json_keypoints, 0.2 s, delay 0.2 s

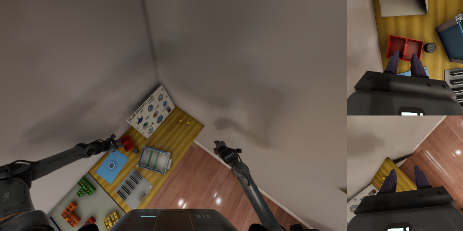R 316 -311 999, 36 -9 -93, -91 -26 -33, 48. L 346 417 905, 25 -34 -91, -80 -59 0, 33. Base. Head 0 69. Camera 216 0 1846, 36 0 -93, 0 -100 0
{"right": {"points": [272.3, -300.4, 1109.9, 346.6, -302.1, 1009.8, 285.1, -319.7, 987.4]}, "left": {"points": [315.3, 457.5, 1013.6, 324.1, 400.8, 904.8, 367.1, 432.6, 904.9]}, "base": [0.0, 0.0, 0.000], "head": [0.000, 1.198]}

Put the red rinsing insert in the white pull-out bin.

{"right": {"points": [272.2, -300.5, 1109.9, 346.6, -302.2, 1009.8, 285.1, -319.9, 987.4]}, "left": {"points": [320.5, 449.9, 993.2, 329.4, 393.3, 884.4, 372.3, 425.2, 884.5]}, "base": [-0.2, 0.1, 0.000]}
